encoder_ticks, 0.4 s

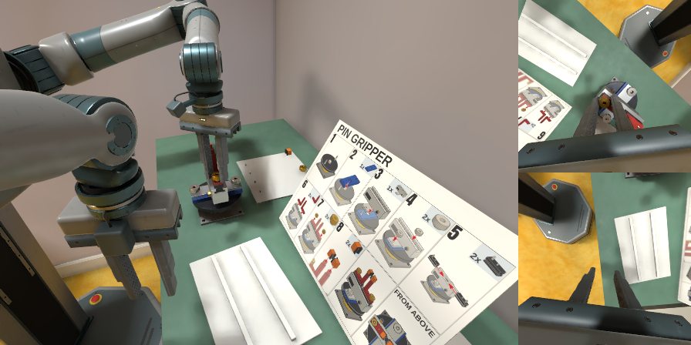R joints 120 44 -121 126 -78 70 158, 486 -218 148, 0 0 -100, 99 10 0, 44. L joints 106 28 -104 112 101 -79 -31, 538 87 150, 0 0 -100, -93 38 0, 30. Torso joints 673. Base. Camera 666 -472 519, -4 84 -55, 100 2 -3
3409,2548,670,3482,1158,2849,3851,44,3255,2364,863,3319,3197,1153,1694,30,673,0,0,2048

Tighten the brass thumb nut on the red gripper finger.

3409,2548,670,3482,1158,2848,3851,44,3297,2354,808,3321,3220,1200,2401,30,673,0,0,2048
